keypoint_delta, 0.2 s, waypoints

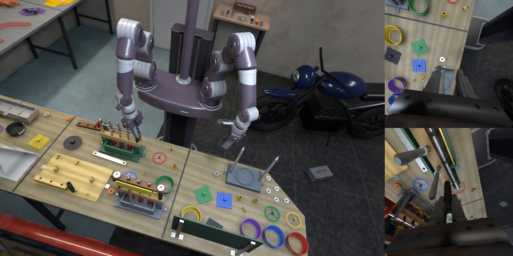R -158 930 706, 23 97 -13, 49 0 87, 17. L 282 859 640, -16 99 5, 24 -1 97, 36. Base. Camera 1132, 10 77 64, 99 -13 0

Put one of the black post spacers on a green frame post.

R501506501507500513490500483 L500500500 B500500500
